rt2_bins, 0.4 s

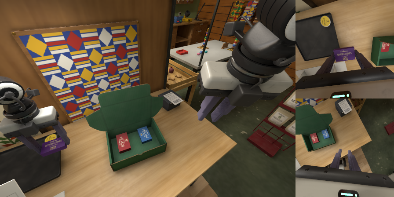R 336 -232 1111, 24 -8 -97, -32 -95 0, 26. L 463 285 925, -4 0 -100, 23 -97 0, 78. Base. Camera 153 -18 1364, 75 -17 -64, -22 -98 0

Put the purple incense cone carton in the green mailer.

0 128 128 128 128 128 128 202 109 48 127 128 128 117 109 128 128 128
